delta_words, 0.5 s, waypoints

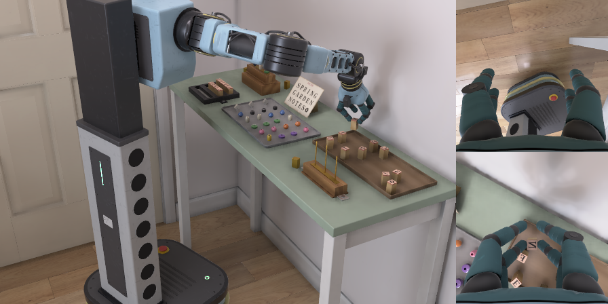R 383 723 1591, 27 88 39, 82 0 -57, 13, tips 19 -15 131, 19 15 131, -19 16 131, -19 -16 131. L -451 1162 1969, 0 100 0, 96 0 30, 112, tips 19 66 131, 19 -66 131, -19 -66 131, -19 66 131. Base. Camera 1626, -1 47 88, 100 1 0

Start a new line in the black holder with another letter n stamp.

R up 5 away 1 tipaway 0 open 1t500500500i500501500m500498500r500501500 L right 0 tipaway 0 B500500500
